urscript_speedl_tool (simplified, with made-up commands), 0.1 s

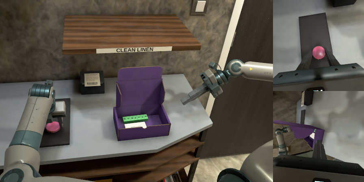R 256 719 926, -79 59 -20, 57 81 15, 0. L -303 788 809, -8 92 40, 98 0 19, 56. Base. Camera 827, 4 59 81, 100 -6 0

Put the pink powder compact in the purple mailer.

right: speedl(in_tool([0.000, 0.000, 0.000, 0.00, 0.00, 0.00]), a=5)
right: rq_move(255)
left: speedl(in_tool([0.054, -0.003, -0.140, 0.00, 0.00, 0.00]), a=5)
left: rq_move(148)
set_base([0.000, 0.000, 0.00])
